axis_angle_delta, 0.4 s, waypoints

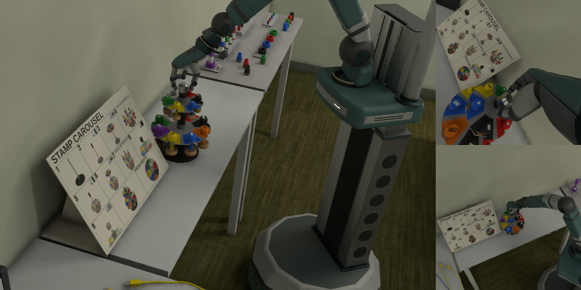R 625 -73 256, 0 0 -100, 99 -15 0, 20, tips 16 23 124, 14 72 125, 7 44 71. Base. Camera 1073 1408 1071, -31 -77 -55, -95 31 9

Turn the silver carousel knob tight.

position: 0.0 0.0 2.3; gripper: 3.9; thumb: 0.0 -1.3 0.0; index: 0.1 1.2 0.0; middle: -0.1 -0.1 0.3
base: 0.0 0.0 0.0
